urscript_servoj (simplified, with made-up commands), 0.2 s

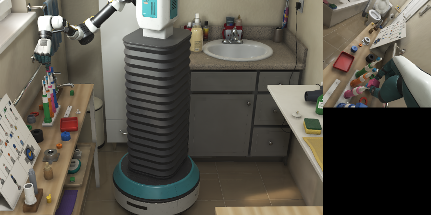R joints 18 41 108 53 -83 -10, 496 -363 266, 2 0 -100, 91 42 2, 5, tips 15 32 124, 16 60 126, 7 45 62, -10 43 56, -22 42 51. Torso joints 426. Base. Camera 2087 994 1040, -81 -37 -44, -42 91 0
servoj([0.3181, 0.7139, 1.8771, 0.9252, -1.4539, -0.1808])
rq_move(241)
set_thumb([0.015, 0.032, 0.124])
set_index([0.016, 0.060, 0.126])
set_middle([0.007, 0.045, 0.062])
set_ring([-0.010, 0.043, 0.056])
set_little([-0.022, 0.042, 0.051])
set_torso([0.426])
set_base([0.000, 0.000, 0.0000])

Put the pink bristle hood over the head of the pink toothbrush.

servoj([0.3099, 0.7095, 1.8705, 0.9213, -1.4439, -0.1887])
rq_move(255)
set_thumb([0.016, 0.043, 0.121])
set_index([0.017, 0.047, 0.122])
set_middle([0.007, 0.044, 0.063])
set_ring([-0.011, 0.042, 0.056])
set_little([-0.021, 0.042, 0.051])
set_base([0.000, 0.000, -0.0001])
